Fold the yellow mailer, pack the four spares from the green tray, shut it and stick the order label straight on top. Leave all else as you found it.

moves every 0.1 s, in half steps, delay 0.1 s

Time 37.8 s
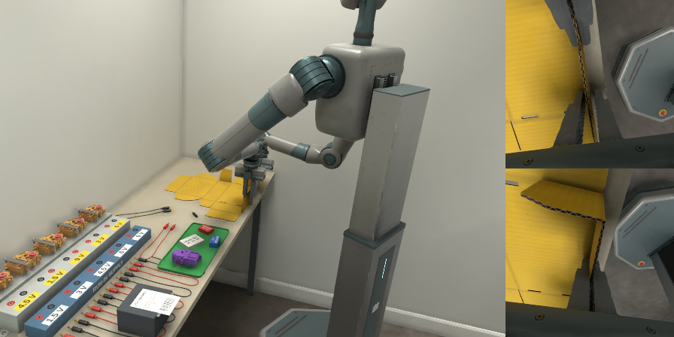C522 R518713690488591459596500472003e602653678 L510714668500600500596500472043e478630591

L437452466500502500537
L438448442
L449460428
L453474437
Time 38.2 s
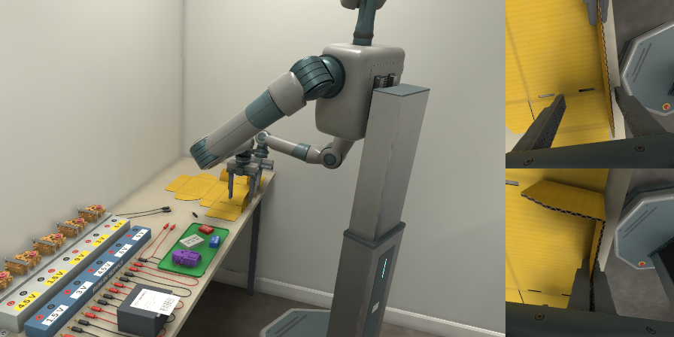C522 R518713690488591460596500471003e602653678 L500706660500600500596500471080e470625582

L447484462
L441488504502500499500
L442494538506500498500
L460496568514500496500
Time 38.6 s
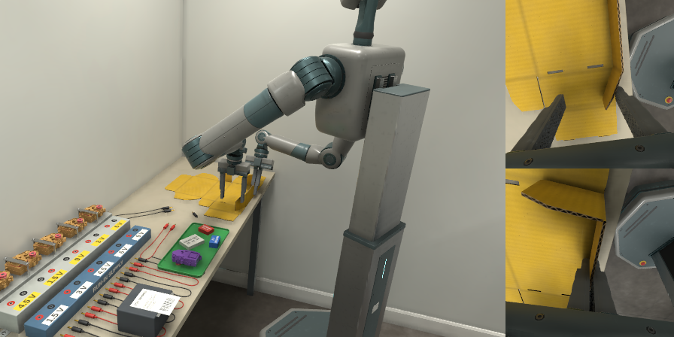C522 R517713690487591460595500470003e602653677 L491704658501600501596500471080e467621577

L484498583522500495500
L517498584525500493500e510508524
L543498575525500493500
L556498554
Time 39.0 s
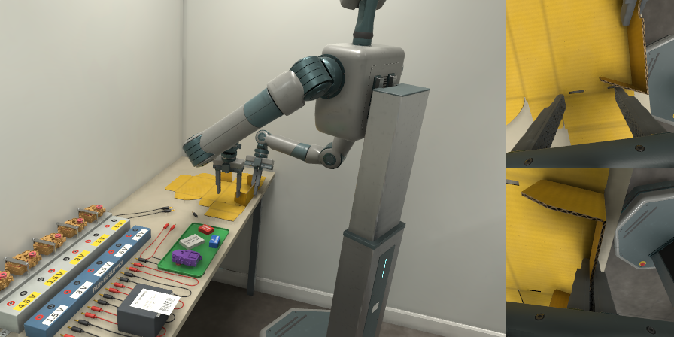C522 R518713690487591460596500471003e602653677 L491704671504599514596500471080e468622581

L558496534510500498500
L542496517
L524498505
hold
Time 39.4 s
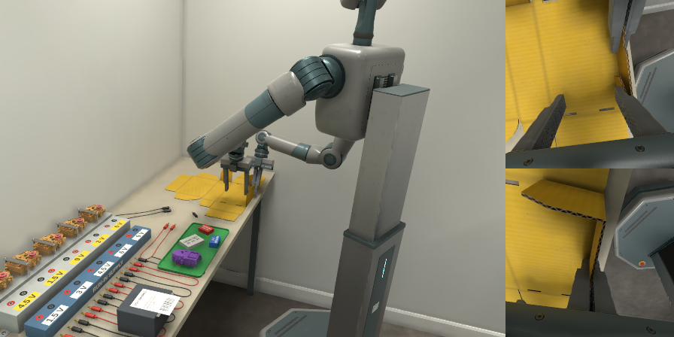C522 R518713690487591460596500471003e602653677 L498704676505598518596500471080e470624584

hold
hold
L496458491503500501488
L483424477503500503471
L448420460510498509500
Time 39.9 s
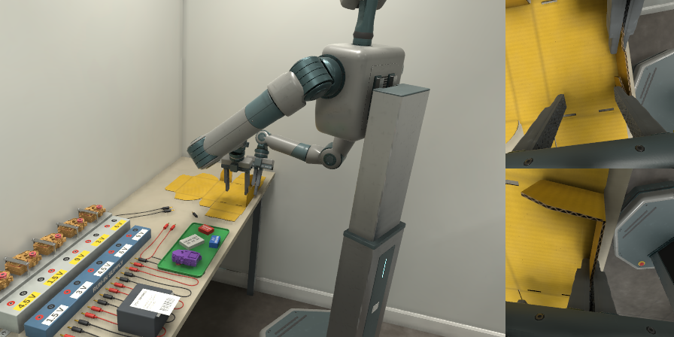C522 R518713690488591459596500471003e602653677 L498701676505598519596501471053e469623582

L417450444515498513482
R502496499498500501500 L393480435519498518500
R502492499494500501500 L388498433520498520483
R503490501490500502500 L393522433520498520500
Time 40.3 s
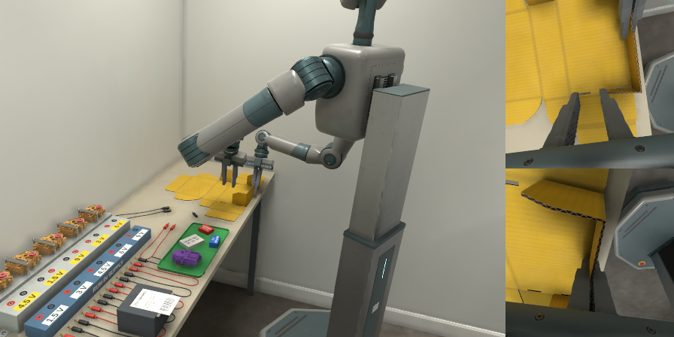C522 R518713690487590459596500471003e602653678 L484693666497596527595511472019e463617565

R503490501488500503500 L400544436520498520484e498488400
R503490501490500502500 L410566443520498520500e508498414
R503490501490500502500 L422578451517498519500
R503492501 L449580474513498514500
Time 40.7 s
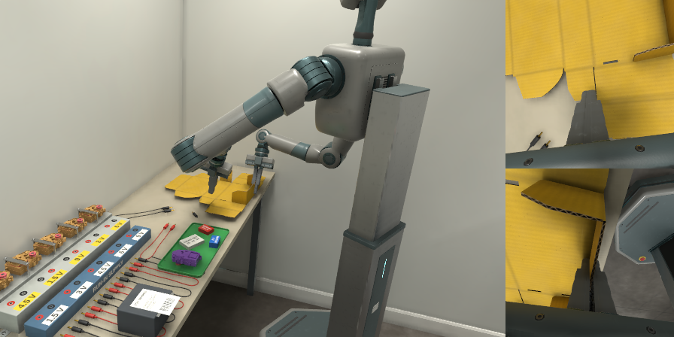C522 R518711690486588455596500471003e601653679 L467701656486592537594525475000e463616549

L478574499
L500550520
L510524528
R503500501500500500500 L511502521
